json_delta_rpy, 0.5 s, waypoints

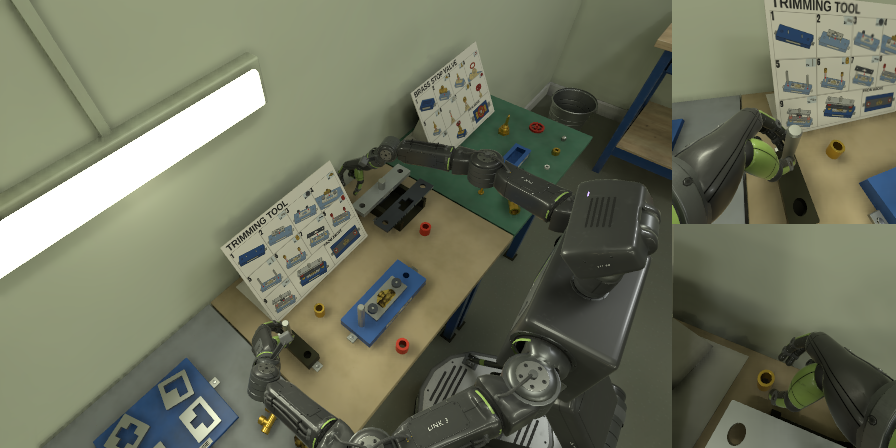R 747 -199 70, 4 37 -93, 99 -13 -1, 46, tips 15 16 124, 24 77 125, 6 77 125, -10 40 66, -21 39 60. L 588 339 80, -7 -63 -77, -99 12 -1, 13, tips 15 -31 124, 24 -59 125, 6 -58 125, -10 -40 64, -21 -39 58. Base. Camera 167 585 1143, 39 -47 -79, -81 -58 -6

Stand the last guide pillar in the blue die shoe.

{"right": {"position": {"x": -0.2, "y": 0.0, "z": 0.2}, "rotation": {"roll": -0.3, "pitch": 0.0, "yaw": -0.4}, "thumb": {"thumb_x": 0.0, "thumb_y": -0.2, "thumb_z": -0.1}, "index": {"index_x": -0.2, "index_y": -0.8, "index_z": 0.1}, "middle": {"middle_x": 0.1, "middle_y": 0.5, "middle_z": 0.0}, "ring": {"ring_x": 0.0, "ring_y": 0.0, "ring_z": -0.3}, "little": {"little_x": -0.1, "little_y": 0.1, "little_z": -0.2}}, "left": {"position": {"x": 2.3, "y": -17.3, "z": 35.2}, "rotation": {"roll": 0.0, "pitch": 0.1, "yaw": 0.0}, "grip": 0.00, "thumb": {"thumb_x": 3.3, "thumb_y": -24.2, "thumb_z": -8.7}, "index": {"index_x": -1.9, "index_y": 11.6, "index_z": -4.5}, "middle": {"middle_x": -1.0, "middle_y": 12.0, "middle_z": -5.0}, "ring": {"ring_x": 0.1, "ring_y": 0.0, "ring_z": -5.7}, "little": {"little_x": 0.7, "little_y": -0.4, "little_z": -4.5}}, "base": {"forward": 0.0, "left": 0.3, "turn_left": 0.1}}
